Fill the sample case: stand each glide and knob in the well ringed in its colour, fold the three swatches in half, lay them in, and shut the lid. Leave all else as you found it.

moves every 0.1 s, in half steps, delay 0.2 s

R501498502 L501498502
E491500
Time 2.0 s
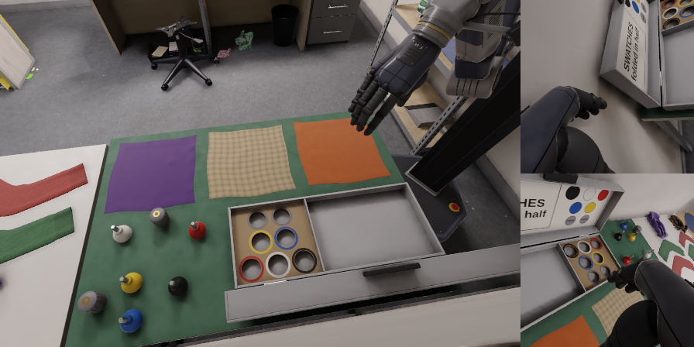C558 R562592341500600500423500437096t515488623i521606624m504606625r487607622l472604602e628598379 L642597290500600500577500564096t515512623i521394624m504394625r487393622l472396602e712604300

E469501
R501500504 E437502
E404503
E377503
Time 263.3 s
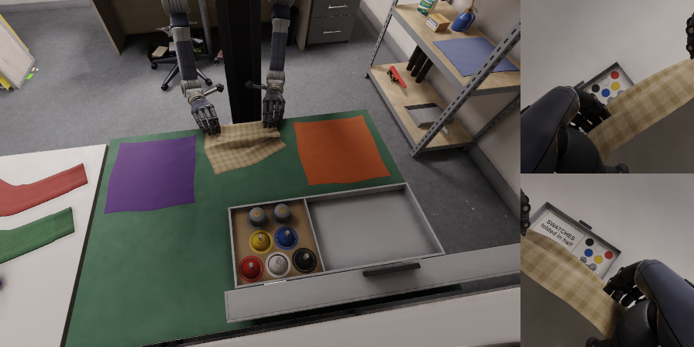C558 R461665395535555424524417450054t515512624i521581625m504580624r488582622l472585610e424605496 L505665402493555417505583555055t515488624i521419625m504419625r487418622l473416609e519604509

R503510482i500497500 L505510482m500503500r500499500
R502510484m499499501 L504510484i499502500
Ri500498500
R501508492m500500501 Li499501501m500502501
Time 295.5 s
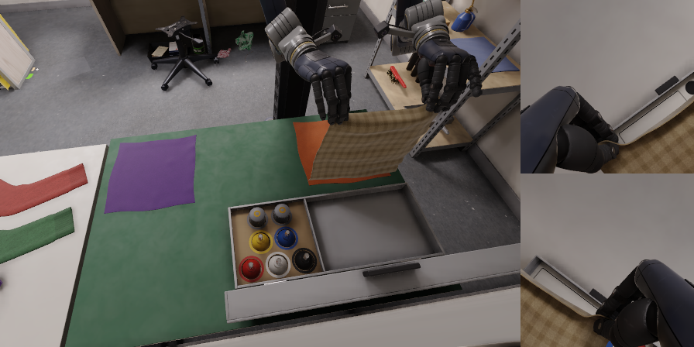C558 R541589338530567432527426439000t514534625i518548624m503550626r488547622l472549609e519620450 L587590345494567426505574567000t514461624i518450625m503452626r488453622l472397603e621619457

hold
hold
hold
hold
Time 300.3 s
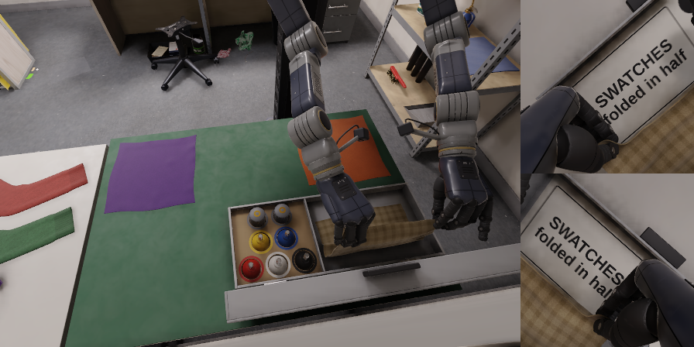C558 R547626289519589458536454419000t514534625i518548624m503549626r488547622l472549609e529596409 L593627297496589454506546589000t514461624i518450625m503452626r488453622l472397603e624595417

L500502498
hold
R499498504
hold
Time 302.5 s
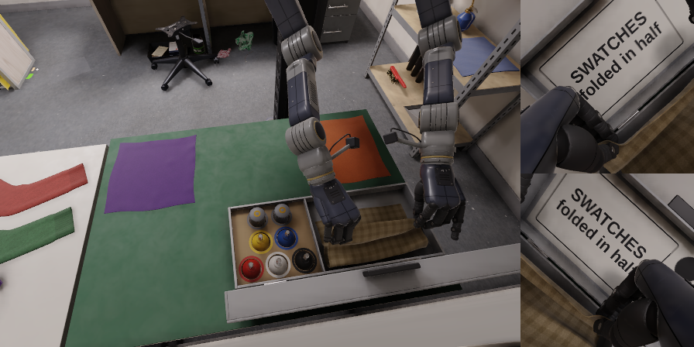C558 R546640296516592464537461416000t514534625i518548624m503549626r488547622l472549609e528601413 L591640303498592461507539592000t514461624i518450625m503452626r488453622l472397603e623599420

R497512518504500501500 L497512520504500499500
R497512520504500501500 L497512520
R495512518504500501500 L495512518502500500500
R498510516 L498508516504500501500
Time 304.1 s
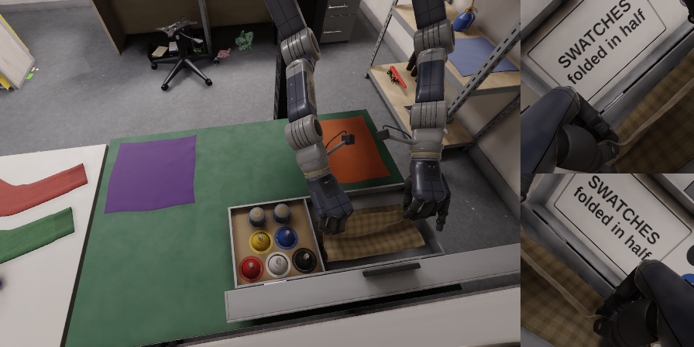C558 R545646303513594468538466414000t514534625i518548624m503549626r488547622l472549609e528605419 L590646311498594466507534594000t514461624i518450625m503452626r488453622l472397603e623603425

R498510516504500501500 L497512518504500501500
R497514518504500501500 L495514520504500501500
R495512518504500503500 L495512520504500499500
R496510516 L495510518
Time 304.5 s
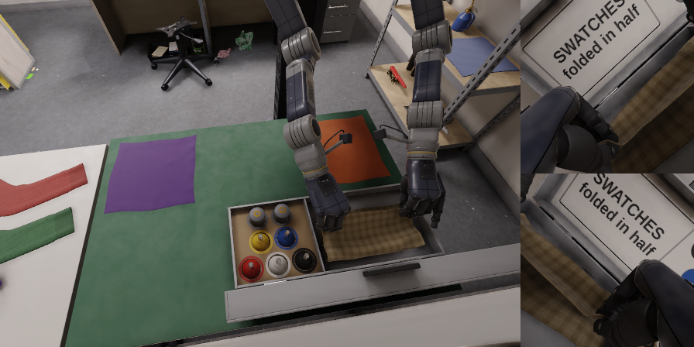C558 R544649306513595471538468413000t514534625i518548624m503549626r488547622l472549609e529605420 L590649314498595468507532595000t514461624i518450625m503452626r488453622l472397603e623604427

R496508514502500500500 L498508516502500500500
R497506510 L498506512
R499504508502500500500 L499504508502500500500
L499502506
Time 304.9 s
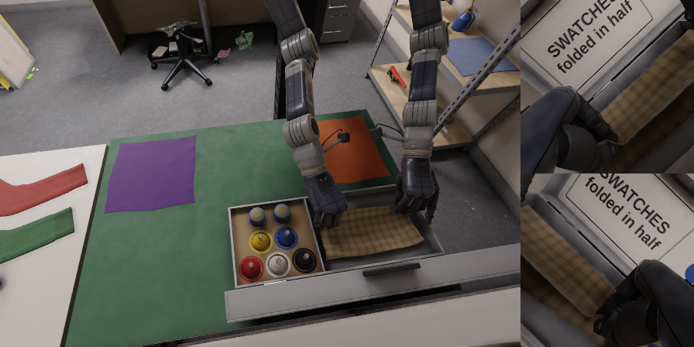C558 R544651309512595473539470413000t514534625i518548624m503549626r488547622l472549609e528607422 L589651317498595470507530595000t514461624i518450625m503452626r488453622l472397603e623606430

hold
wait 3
R497498504 L499498508l500501501
R497498506t503519493i502494498m501498498r499505500l499505501 L498498514t503486494i502508497m501501498r499495500l499508504
Rt502504498i502508501m500510500r499515501l498511501 L498498512t502501498i502493500m501488500r500490500l499520507
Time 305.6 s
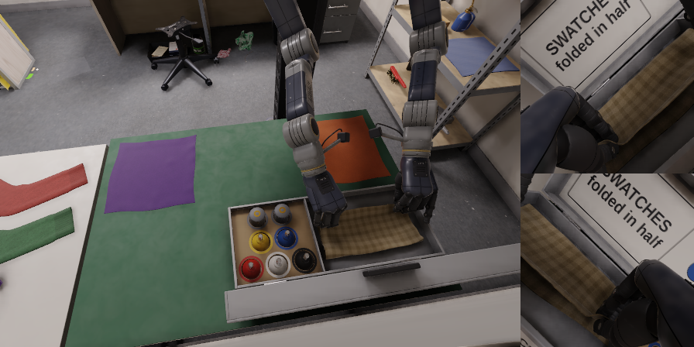C558 R544651309512596473539471413000t514534625i518548624m503549626r488547622l472549609e528607422 L589652318498596471507529595000t514461624i518450625m503452626r488453622l472397603e623607430

Rt501493499i502518501m500516500r500517500l499516501 Lt501512500i502484501m501485500r499478502l501527505
Rt500490500i501519501m500515500r501511500l502511500 Lt500515501i501484500m500483500r500487500l503521501
Ri501513500m500510500r501508499l501509499 Li501488500m500490500r500491499l500509499
Rm500504500l501506499 L498498502t500504501i500496500r500497499
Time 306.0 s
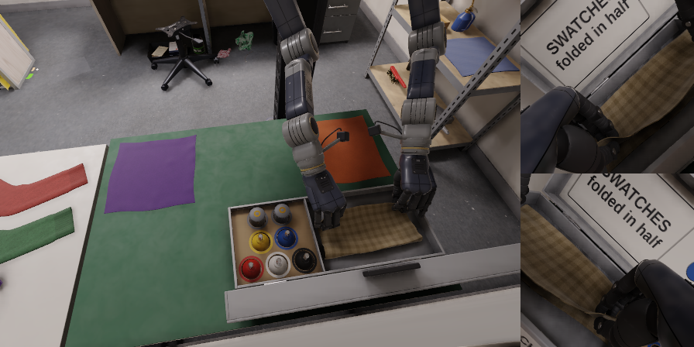C558 R543651310512596473539471413006t515535624i520555625m504558625r487560622l471560610e528607423 L589652319498596471507529595005t515463623i520443626m504442626r487441623l472418611e623608431

Rt500499500i500500499 Li500499500l499502499
Lr500499500
hold
hold
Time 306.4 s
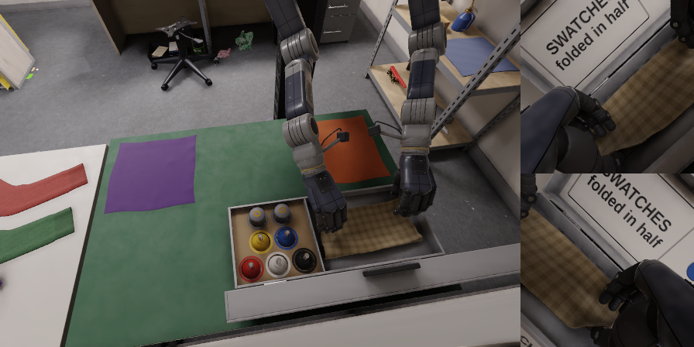C558 R543651310512596473539471413027t515526624i521568625m504568625r488568621l472570609e528607423 L589652319498596471507529595027t515474625i521432626m504432626r487432622l472430609e623607431

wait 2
R499498504502500500500 L499498504504500501500
R499498508506500503500 L497498506506500499500
R501498510509500505500 L497498506510500499500
R501498510513500506500 L497498508514500500500
R501498510513500506500 L499498510514500498500
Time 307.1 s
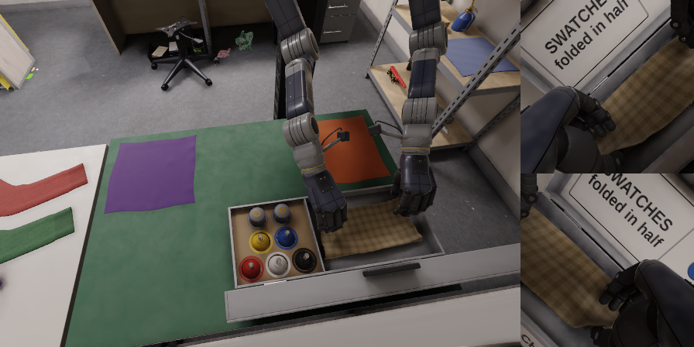C558 R543651311511596475539473412027t515526624i521567625m504568625r488568621l473570609e528607422 L589652320498596473507527596027t515474625i521433626m504432626r487432622l472431609e624607431

R499496510513500506500 L497496510514502498500e507480479
R499492510511500506500 L497492510512500500500
R497484510509500505500 L499484508510500499500
R498472514 L497472510
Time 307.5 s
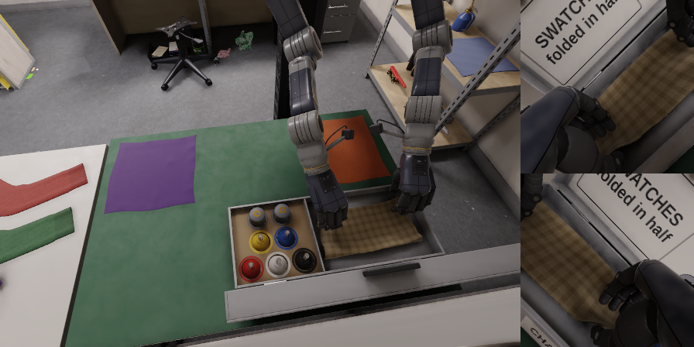C558 R543651313506599486540485410027t515526624i521567625m504568625r488568621l473570609e530604420 L588651322499599485507515599027t515474625i521433626m504432626r487432622l472431609e625603427

R498462516 L498460512
R495460518496500497500 L498460514496500499500
R495462520494500497500 L498462516494500501500
R495466521492500497500 L497466518492500501500
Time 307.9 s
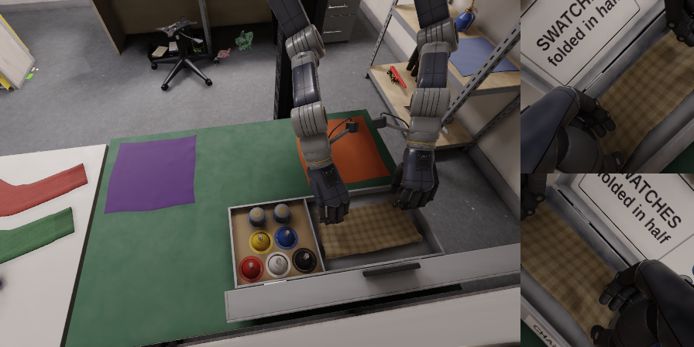C558 R543646315504599489540488409027t515526624i521567625m504568625r488568621l473570609e532604421 L588646324499599488507512599027t515474625i521433626m504432626r487432622l472431609e626602426

R497468522492498497500e505506519 L497466518492500499500
R495472521494500497500 L497472518494500499500
R497476520496500497500 L498476516494500501500
R497482518496500497500 L498482514
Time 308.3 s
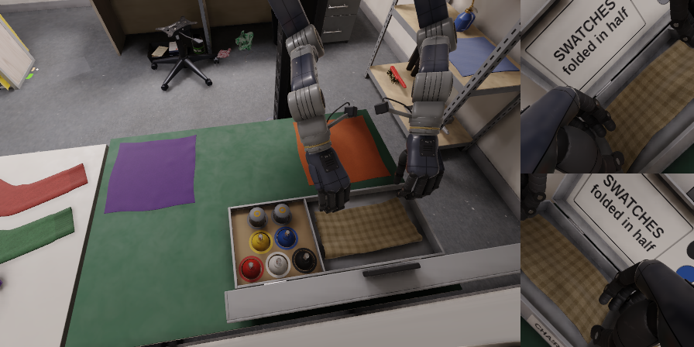C558 R542639319507598484541482410027t515526624i521567625m504568625r488568621l473570609e532606426 L588639327499598483507517598027t515474625i521433626m504432626r487432622l472431609e628604430

R496488512 L497488510498500500500
R497494506 L497492506498500500500
hold
R500498502
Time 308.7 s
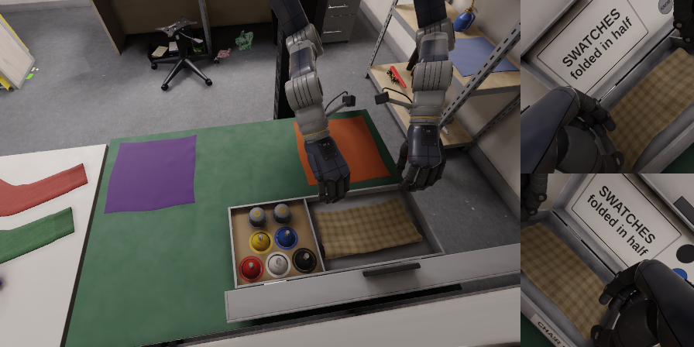C558 R542635323508598481540479411027t515526624i521567625m504568625r488568621l473570609e532608429 L587635329499598479507521598027t515474625i521433626m504432626r487432622l472431609e628606433

hold
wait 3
Le484510502
Le471520506
L498500502e467520507
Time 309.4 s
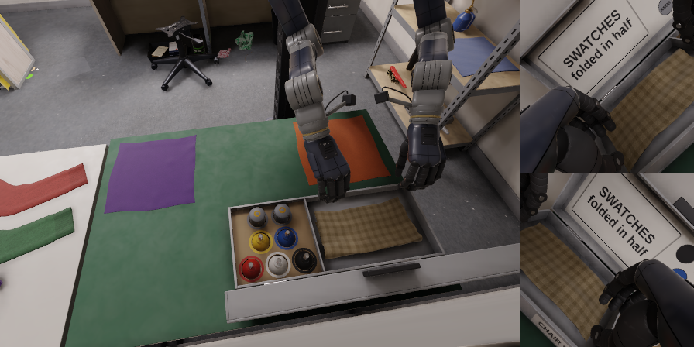C558 R542635323508598481540479411027t515526624i521567625m504568625r488568621l473570609e532608429 L587634329499598479507521598027t515474625i521433626m504432626r487432622l472431609e628606433

Le467518507
R497498508498500500500t500493500i500508500m500507500r500507500l500508500 L499500508t500506500i500494500m500494500r500493500l500493500
R497500520t500484500i500516500m500516500r500514500l500515500 L499500522498500500500t500515500i500485500m500485500r500485500l501488500e485518522
R497500536496500497500t500477500i500523500m500519500r500520501l500522499 L501500535494500501500t500522500i500478500m500478500r501484500l500482500
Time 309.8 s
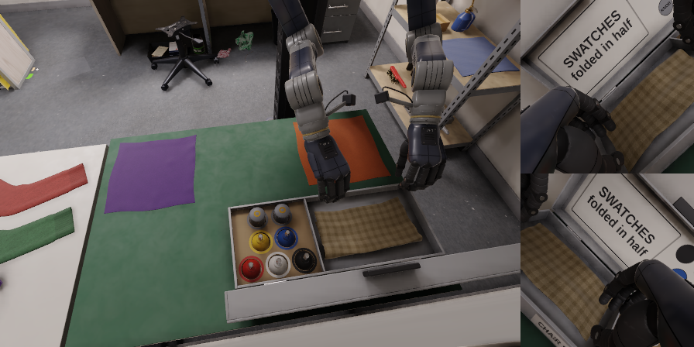C558 R542634323508598481540479411027t515526624i521567625m504568625r488568621l473570609e532608429 L587634329498598479507521598027t515474625i521433626m504432626r487432622l472431609e622610434

R495502550494500497500t500474500i500525500m500523500r500522501l500522495 L499502548494502501500t500525500i500475500m500475500r501478500l500480497
R494502556492500497500t500477499i500522499m500524500r500523500l500518493 L498502558494502501500t500525498i500477498m500476499r500475500l500481494
R494504556492500497500t500486498 L497502560492502499500
R492504555494500497500i500505499r500509499e462528557 L500504559492502499500l500492496
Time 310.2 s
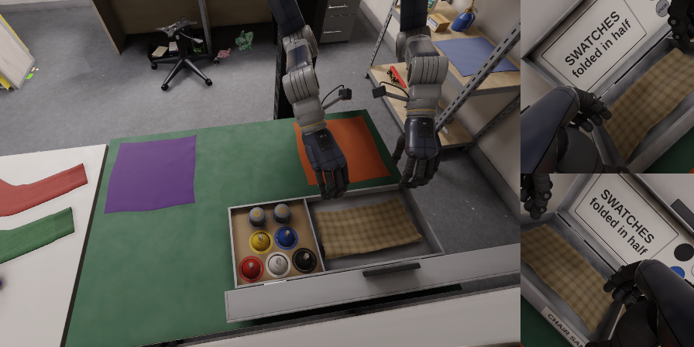C558 R541635329509597478540476411074t515502625i521593626m504589626r488590623l472594607e529612436 L587635336498597476508524597073t515496625i521409626m504409626r488412622l472410609e619615443

R492504555494500497500e454526556 L500504557494502501500m500498500
R494506556495500495500t500499500e439528556 L498504556494500501500i500499500
R494506558495500495500e420526553 L496504556494500501500
R492506557494500497500e398522548 L496506558494502501500
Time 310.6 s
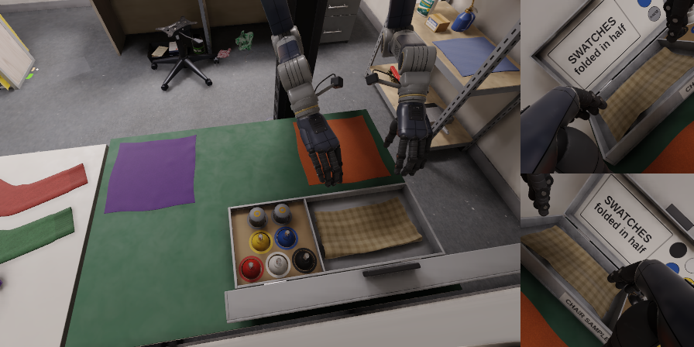C558 R540636342512595472539470413096t515488623i521606624m504606626r488606622l472604602e516621453 L587636349497595470509530595096t515512623i521395624m504394625r487394622l472396602e610623462

R490506555492500497500 L498506558492502501500
R490506553492500497500 L496506556492502501500
R492504553494500497500 L496506556494500501500
R492506555494500497500 L496506556494500499500
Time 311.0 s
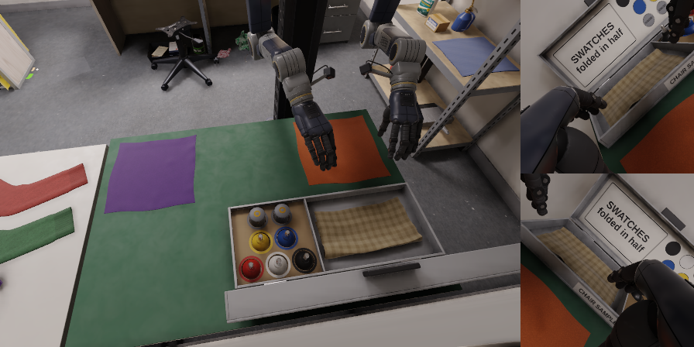C558 R538637354514593467538464415096t515488623i521606624m504606626r488607622l472604602e487624461 L586637362496593464509536593096t515512623i521394624m504394625r487394622l472396602e595624479

R492510557492498497500 L498508556492500499500
R492510557493498495500 L498510556492500501500
R494510558495500495500e437468529 L496510558492500501500
R494512558494500497500 L496510556494500501500
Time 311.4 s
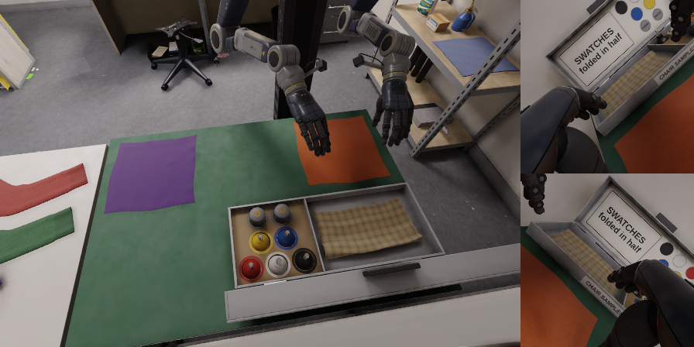C558 R537638364516591462538459417096t515488623i521606624m504606626r488607622l472604602e468619463 L586638372496591460509540591096t515512623i521394624m504394625r487394622l472396602e582620491

R494512556494498497500 L496512556494500501500e495466566
R492512555494500497500 L498512556492498501500e510466570
R492512555492500497500 L498514556492498501500e518464569
R492514555492498497500 L496514556492500501500
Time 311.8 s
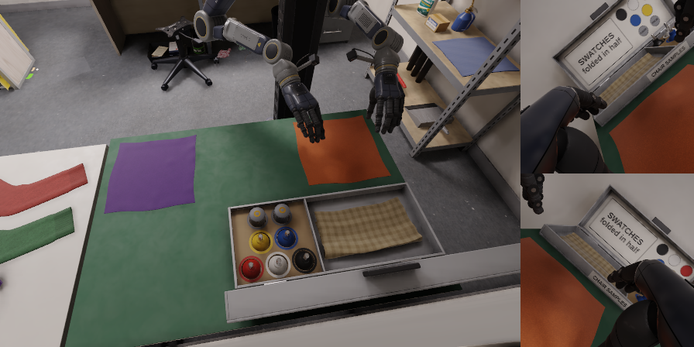C558 R535641376519589458537454419096t515488623i521606624m504606626r488607622l472604602e457612471 L585640384495589454509546588096t515512623i521394624m504394625r487394622l472396602e576612505

R492516555492498497500 L496514556494500501500
R492516555494500497500 L496516556494500501500
R490516553494500497500 L496516554492500501500
R493516549494498497500e554464591 L497516550494498499500
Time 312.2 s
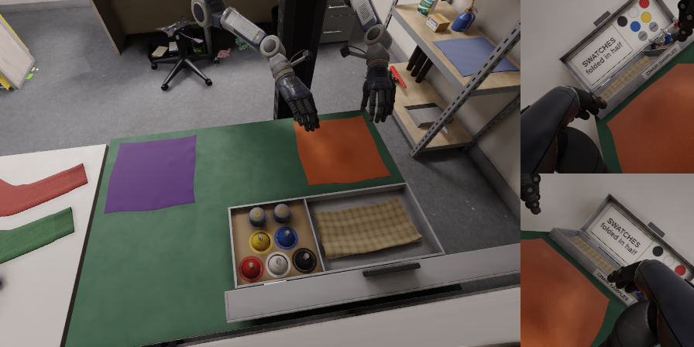C558 R533643388521586453536448422096t515488623i521606624m504606626r488607622l472604602e456606485 L584643396495586449508551586096t515512623i521394624m504394625r487394622l472396602e584604520

R496516542496498497500e525470554 L498514540496498499500
R497514534496500497500e475478507 L497512532496500501500
R496510526496500497500e454484483 L497510524496500499500
R495506520e460488482 L495508520498500500500
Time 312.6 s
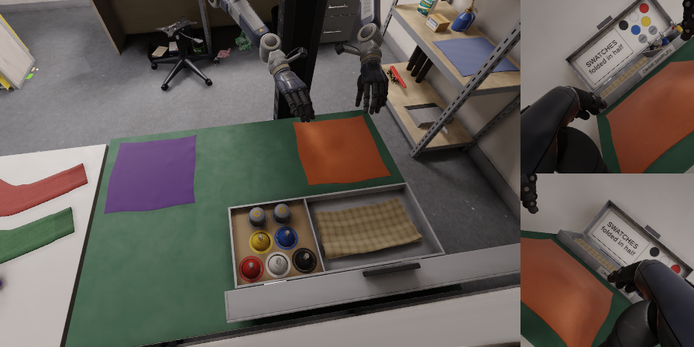C558 R532647399523583449535444425096t515488623i521606624m504606626r488607622l472604602e461598502 L583646407495583444507556583096t515512623i521394624m504394625r487394622l472396602e603596530

R497502510498500500500e477494489 L496504514498500500500
R499500504e493498495
Re498500500
hold
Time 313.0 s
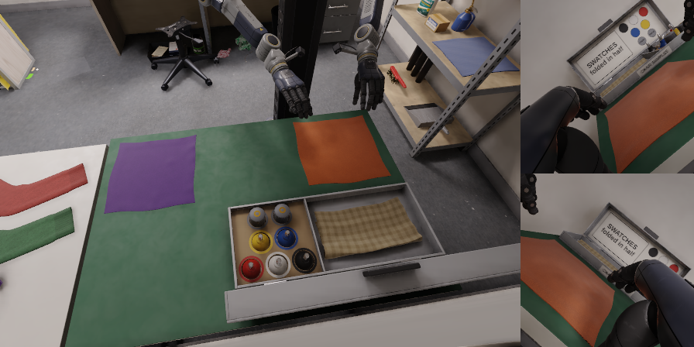C558 R531648403524582448535442426096t515488623i521606624m504606626r488607622l472604602e455597499 L582648411495582443507558581096t515512623i521394624m504394625r487394622l472396602e608594531

hold
L500500500
R500500498
hold
R500500498
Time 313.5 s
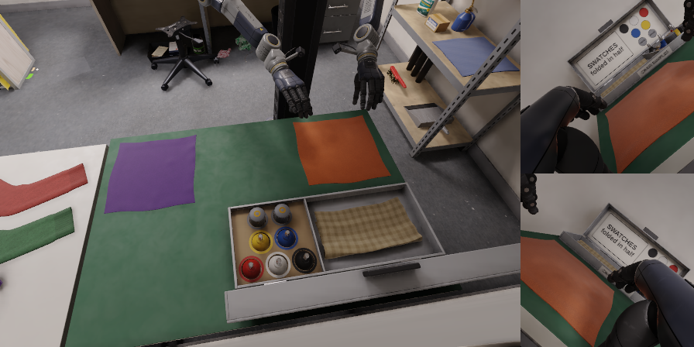C558 R531648403524582448535443426096t515488623i521606624m504606626r488607622l472604602e455597499 L582648411495582443507558581096t515512623i521394624m504394625r487394622l472396602e608594531

hold
hold
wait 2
R500510498 L500510498
R500522498 L500520498
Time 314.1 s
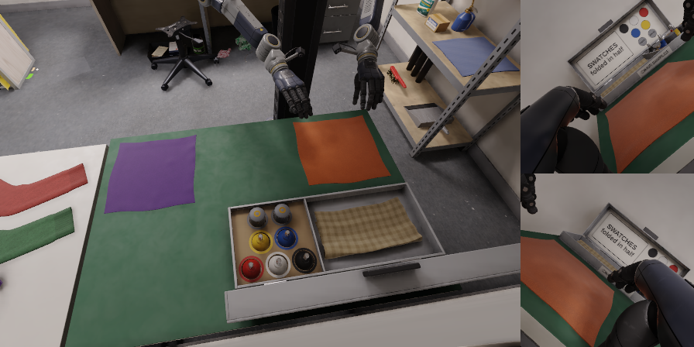C558 R531648402524582448535443426096t515488623i521606624m504606626r488607622l472604602e456597499 L582648411495582443507558581096t515512623i521394624m504394625r487394622l472396602e608594531

R502532498 L500532498
R503538496 L503540496
R501542496 L503542496
R501540496e497514477 L501540496
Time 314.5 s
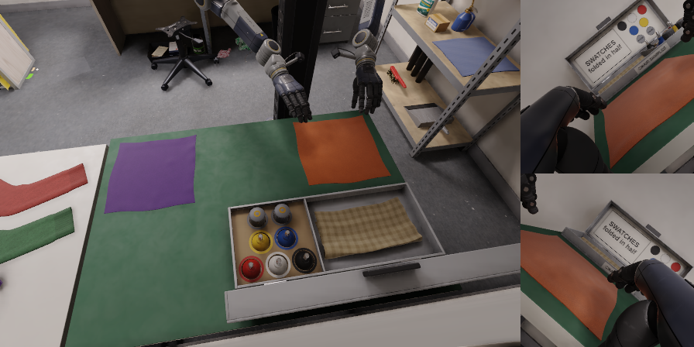C558 R532655402524582448535443426096t515488623i521606624m504606626r488607622l472604602e454600494 L583654410495582443507558581096t515512623i521394624m504394625r487394622l472396602e611597528

R500536498e501512482 L500538498
R500530498e500512484 L500532498
R500524500e500508486 L500524498
R500516500e499506490 L500516500
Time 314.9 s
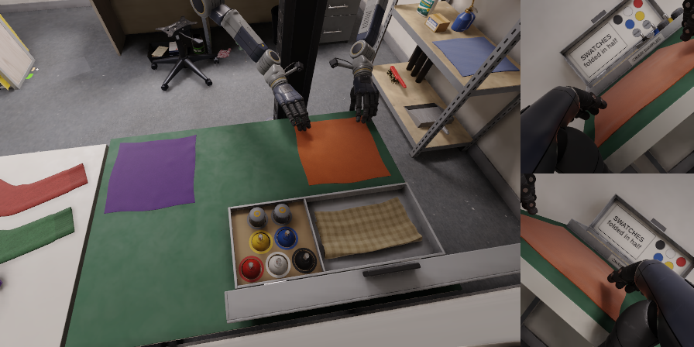C558 R532662401524582448535442426096t515488623i521606624m504606626r488607622l472604602e454602490 L583662409495582443507558581096t515512623i521394624m504394625r487394622l472396602e613600525

R500508500e501504496 L500508500
Re500502500
hold
hold
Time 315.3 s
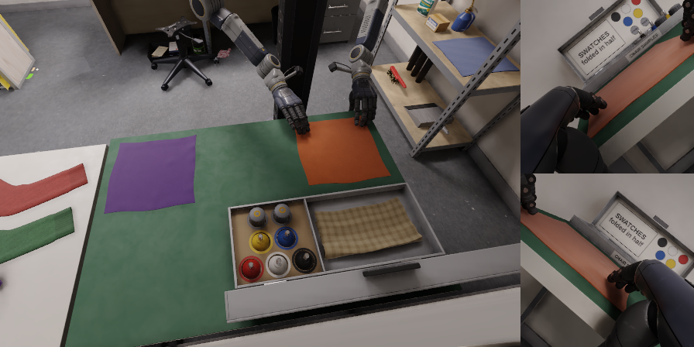C558 R532665401524582448535442426096t515488623i521606624m504606626r488607622l472604602e454603488 L583665409495582443507558581096t515512623i521394624m504394625r487394622l472396602e614601523

hold
hold
hold
L500502500
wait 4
R500504500 L502504500
R500508500 L502508500
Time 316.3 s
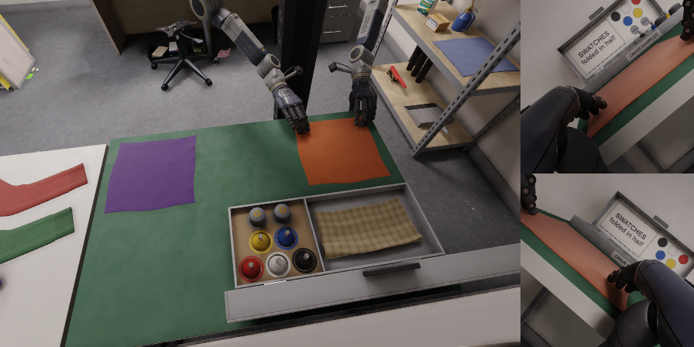C558 R532665401524582448535443426096t515488623i521606624m504606626r488607622l472604602e454603488 L583665409495582443507558581096t515512623i521394624m504394625r487394622l472396602e614602522

R500508500 L500510498
R500508500 L500510500
R500508500 L500512502502500500500
R500508500m501499500 L500512500
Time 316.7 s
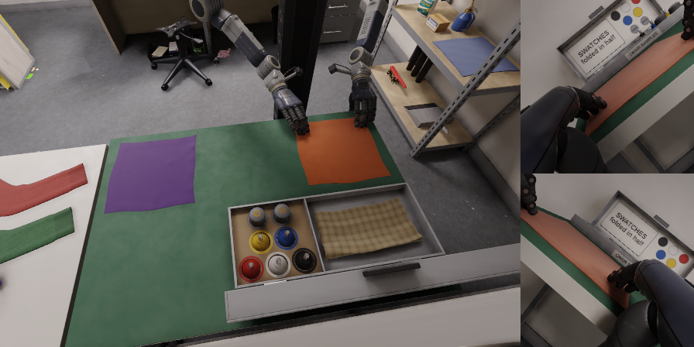C558 R532666401524582448535442426096t515488623i521606624m504607625r488607622l472604602e453604487 L583666409495581442507558581096t515512623i521394624m504393625r487394622l472396602e615602522

Rm501498500 Lm500503501
R502508498 Li500502501
Ri500498501m501496501 L500510500i500503501m500504501r500500499
L500512500
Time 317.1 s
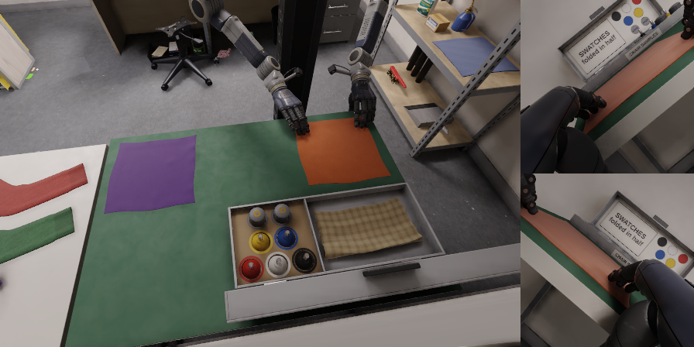C558 R532667401524581447534442426096t515488623i521607624m504609625r488607622l472604602e453604487 L583667409495581442507559581096t515512623i521392623m504391624r487393622l472396602e615602521

R501508504 L499512504i500503501m500505502
R501508510504498501500i500497501m501495501 L499512510
R500508514 L498512516i500503501m501506502r500500501
R499508520i500496502m501493502 L497512522
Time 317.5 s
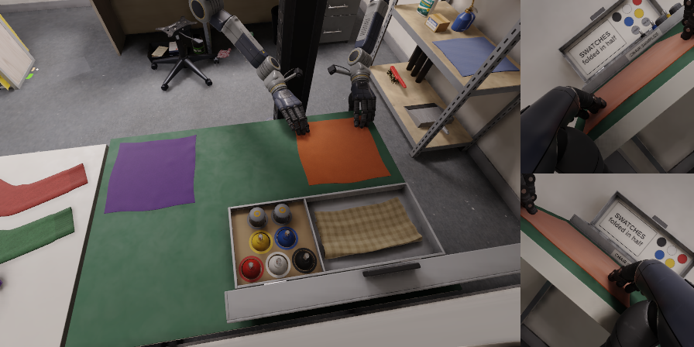C558 R532667402524581447534441426096t515488623i521608623m504610624r488607622l472604602e453604486 L583667409495581441507559580096t515513623i521393624m504390625r487393621l472396602e615602521

R497508524i500495502m501492502 L496512528i500505502m501509502
R496508526m501491502 L496512530m501510502r500501500
R496510526m501490502 L496512528i500506502m500511501
R497510524i500493502m501489502r500499500 L496512528i501507502m500512501
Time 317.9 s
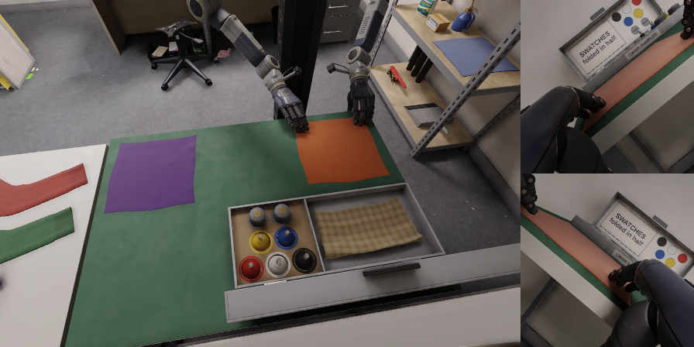C558 R531667405525581447534441426096t515488623i521608623m504611625r488608621l472604602e451603486 L582667413495581441507559581096t515513623i521392623m504389625r487392622l472396602e616600523

R496510526m501488502 L496512528i501508503m500513501
R496510528i499492503m501487502 L496514528m501513502
R496510528m500486502r500499500 L496514530i500509503m501514502
R496510526 L496514530
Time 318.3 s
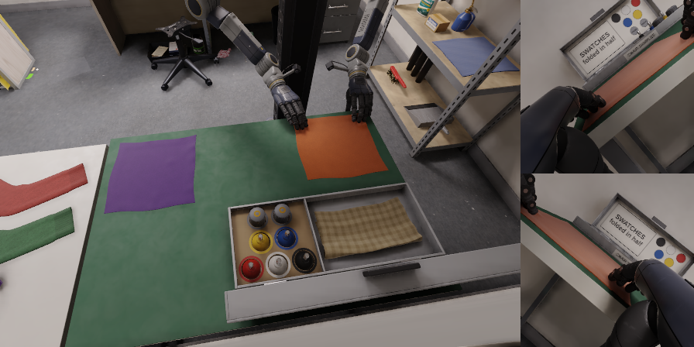C558 R531667408525581447534441427096t515488623i521608623m504611625r488607621l472604602e450602487 L582667416495581441507559580096t515513623i521391623m504390624r487392621l472396602e617599524

R497510524i500491503m501485502 L496514528i500510503m500515502r501502500
R497510522m501485502 L496514526m500516502
R497512518i500490503m501484502 L497514522i500511503
R498512516i500490503 L497514520i500511504m501516502r500501501
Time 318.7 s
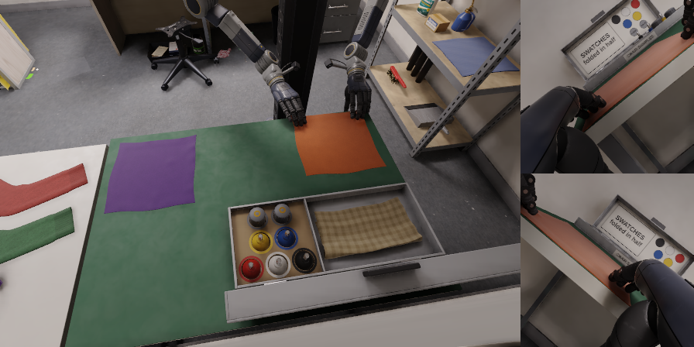C558 R530667412525581446534441427096t515488623i521608623m504609625r488607621l472604602e449600487 L581667420495580441507559580096t515513623i521392623m504391624r488393621l472396602e617597526

Rm501484502 Lm501517502
Rm501483501 Li500512504
Ri501490503 Lm501518502
Rm501483501
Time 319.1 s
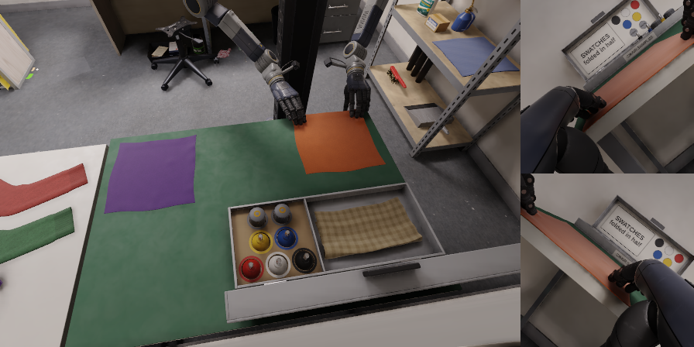C558 R530667413525581446534441427096t515488623i521607624m504608625r488607621l472604602e449600487 L581667421495580441506560580096t515512623i521393624m504392625r488394622l472396602e618596526

Rm501483502 Li501511503r499500500
Li501511503
Lm501517501
Ri500490503m501483502 Lr500499500
hold
Rm500482502
Lm500515502
Ri501490503 Li500508503
hold
Rm501482502
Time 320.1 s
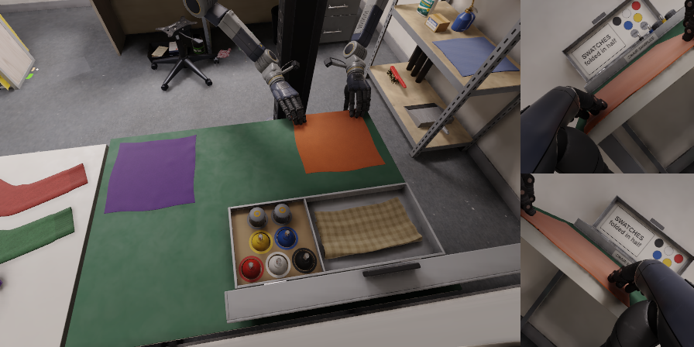C558 R530667413525580446534441427096t515488623i521606624m504607625r488607621l472604602e449600487 L581666420495580440506560580096t515512623i521396625m504395625r487393622l472396602e618596526

Lm500515501
hold
R498514512
R498512516m500482502 L499516518i500509503
R497512518 L499514524
